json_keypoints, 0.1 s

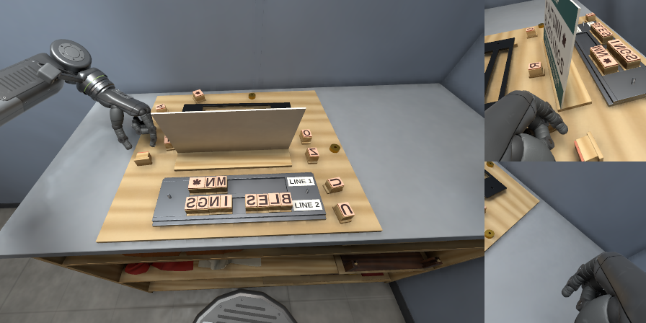R 388 -402 1107, 0 0 -100, 99 17 0, 25, tips 15 19 124, 15 75 125, 7 43 74, -10 40 66, -22 39 59. L 470 320 912, -46 -12 -88, -24 97 -1, 28, tips 14 -17 124, 15 -77 125, 6 -43 74, -10 -40 66, -21 -39 60. Base. Head 7 42. Camera 148 10 1271, 63 9 -78, 12 -99 -2
{"right": {"points": [387.6, -401.5, 1226.7, 365.8, -405.4, 1106.6, 410.5, -397.7, 1106.8], "thumb": [15.3, 18.6, 124.5], "index": [15.0, 74.9, 125.4], "middle": [6.5, 43.1, 73.8], "ring": [-10.1, 40.1, 65.8], "little": [-21.7, 38.6, 59.1]}, "left": {"points": [525.7, 333.7, 1017.6, 464.4, 343.0, 912.0, 475.9, 296.1, 912.3], "thumb": [14.4, -16.9, 124.0], "index": [14.8, -76.9, 125.0], "middle": [6.3, -43.4, 74.2], "ring": [-9.8, -40.1, 66.0], "little": [-21.3, -38.7, 59.5]}, "base": [0.0, 0.0, 0.000], "head": [0.120, 0.739]}

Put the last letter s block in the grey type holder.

{"right": {"points": [387.5, -401.7, 1226.7, 365.7, -405.4, 1106.5, 410.4, -397.7, 1106.8], "thumb": [15.4, 18.4, 124.5], "index": [14.8, 74.2, 125.3], "middle": [6.5, 43.2, 74.0], "little": [-21.4, 38.6, 59.2]}, "left": {"points": [544.1, 337.8, 1005.3, 467.7, 343.9, 909.8, 479.3, 296.7, 910.0], "thumb": [14.4, -17.7, 124.0], "index": [14.8, -76.6, 125.0], "middle": [6.3, -43.2, 74.2], "ring": [-9.8, -40.1, 65.5], "little": [-21.2, -39.2, 59.3]}, "base": [0.0, -0.1, 0.000]}
